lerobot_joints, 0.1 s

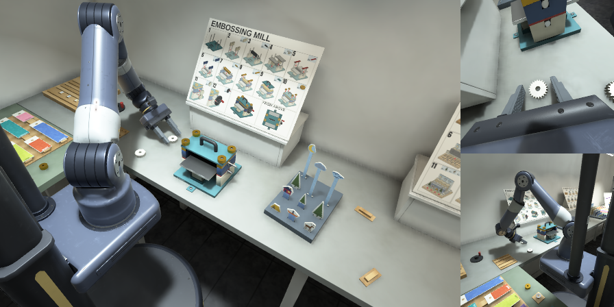R joints -36 53 91 -40 75 150, 423 90 8, 0 -77 -64, -100 0 0, 55. Torso joints 454. Base. Camera -202 -535 702, 65 38 -66, 54 -84 5
{"j1.pos": -35.7, "j2.pos": 52.8, "j3.pos": 90.9, "j4.pos": -40.1, "j5.pos": 75.3, "j6.pos": 150.3, "grip.pos": 50, "t1.pos": 453.5, "forward.pos": 0.0, "left.pos": 0.0, "turn_left.pos": 0.0}

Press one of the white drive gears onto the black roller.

{"j1.pos": -35.7, "j2.pos": 53.2, "j3.pos": 90.9, "j4.pos": -40.3, "j5.pos": 75.1, "j6.pos": 150.4, "grip.pos": 50, "t1.pos": 453.6, "forward.pos": 0.0, "left.pos": 0.2, "turn_left.pos": 0.0}
